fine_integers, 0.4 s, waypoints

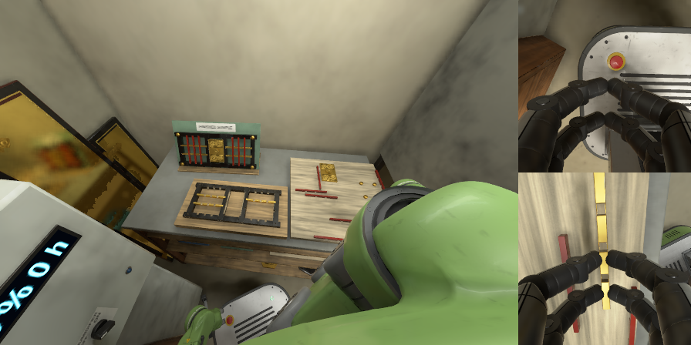R 183 -517 833, 2 -1 -100, -87 49 -2, 1, tips 18 -9 145, 18 8 146, -18 9 145, -18 -8 146. L 158 157 492, 0 0 -100, 0 -100 0, 0, tips 18 9 146, 18 -4 146, -18 -6 146, -18 7 146. Base. Head -22 50. Camera 100 -30 1495, 59 -24 -77, -38 -92 0
18267,-51729,83267,-15817,27042,-301,120,1837,-883,14540,1842,837,14610,-1842,930,14522,-1842,-803,14554,15830,15683,49226,-31408,8,2,0,1842,858,14593,1842,-441,14627,-1842,-637,14595,-1842,666,14597,0,0,0,-3913,8786

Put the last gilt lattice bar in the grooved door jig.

31780,-45269,83646,-15689,26802,-1063,0,1838,1644,12969,1842,-2963,11899,-1842,-2616,12060,-1842,2798,12054,15848,15664,49229,-31414,7,17,0,1842,573,14461,1842,-73,14477,-1842,-281,14449,-1842,339,14407,-2,5,-1,-3905,8786
